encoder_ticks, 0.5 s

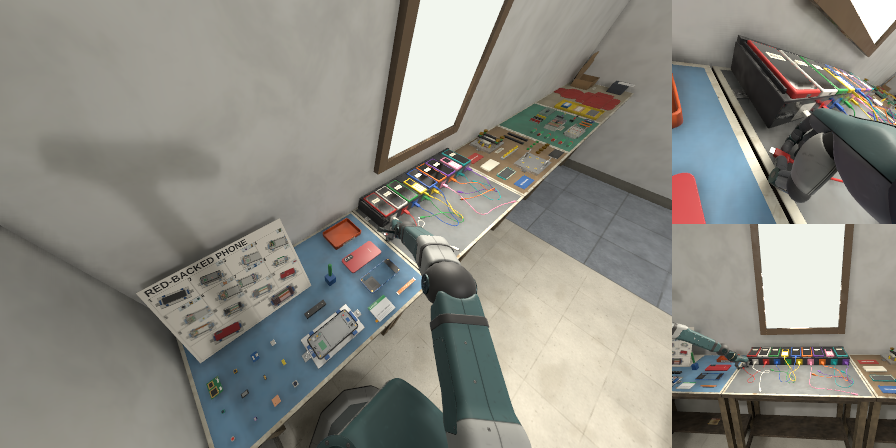R joints -47 79 51 11 20, 562 577 -5, -11 19 -98, 86 51 1, 1, tips 18 34 106, 18 58 107, 6 44 67. Torso joints 698. Base. Head 52 50. Camera -13 234 825, 40 51 -77, 79 -62 0
1513,2943,2628,2176,2280,1,18,34,106,18,58,107,6,44,67,698,0,0,2048,2640,2617

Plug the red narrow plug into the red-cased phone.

1517,2933,2654,2150,2336,0,17,39,103,19,52,104,6,45,63,698,0,0,2048,2640,2617
